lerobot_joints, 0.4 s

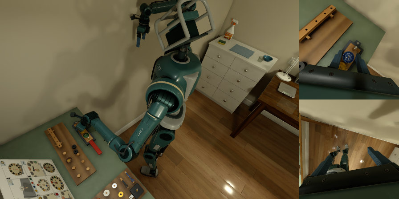R joints -3 133 28 122 133 -81 42, 328 -267 1274, 8 -2 -100, 0 -100 2, 110. L joints 18 42 -31 96 -150 59 27, 537 297 888, 58 -5 -81, -7 -100 1, 41. Torso joints 508. Base. Camera 31 741 1810, 11 -67 -73, -95 -28 11
{"right_j1.pos": -2.5, "right_j2.pos": 132.6, "right_j3.pos": 27.5, "right_j4.pos": 122.3, "right_j5.pos": 133.3, "right_j6.pos": -81.2, "right_j7.pos": 42.1, "right_grip.pos": 100, "left_j1.pos": 18.4, "left_j2.pos": 42.1, "left_j3.pos": -30.6, "left_j4.pos": 96.3, "left_j5.pos": -149.8, "left_j6.pos": 58.6, "left_j7.pos": 27.0, "left_grip.pos": 37, "t1.pos": 508.2, "forward.pos": 0.0, "left.pos": 0.0, "turn_left.pos": 0.0}

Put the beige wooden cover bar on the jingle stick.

{"right_j1.pos": -2.6, "right_j2.pos": 132.7, "right_j3.pos": 27.6, "right_j4.pos": 122.3, "right_j5.pos": 133.3, "right_j6.pos": -81.1, "right_j7.pos": 42.1, "right_grip.pos": 100, "left_j1.pos": 21.2, "left_j2.pos": 45.1, "left_j3.pos": -29.7, "left_j4.pos": 98.4, "left_j5.pos": -144.3, "left_j6.pos": 61.2, "left_j7.pos": 23.3, "left_grip.pos": 30, "t1.pos": 508.2, "forward.pos": 0.0, "left.pos": 0.0, "turn_left.pos": 0.0}
